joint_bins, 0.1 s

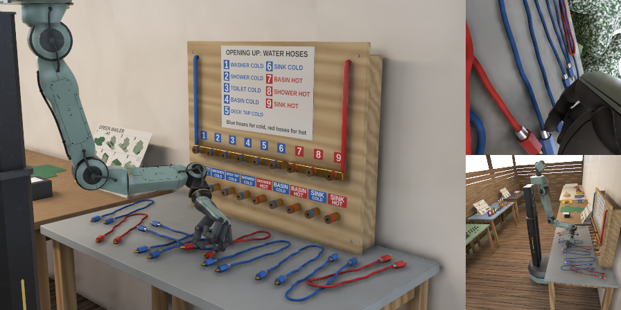R joints 24 8 81 -49 -90 43, 392 -319 27, -55 -12 -83, 21 -98 0, 18, tips 22 30 129, 23 83 130, 8 52 90, -13 48 80. Torso joints 755. Base. Camera -799 -1576 683, 71 68 -20, 69 -72 -1

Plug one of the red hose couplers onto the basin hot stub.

127 128 122 127 133 130 40 128 128 128 128 128 128 128 128 128 128 128 128 128 128 128 128
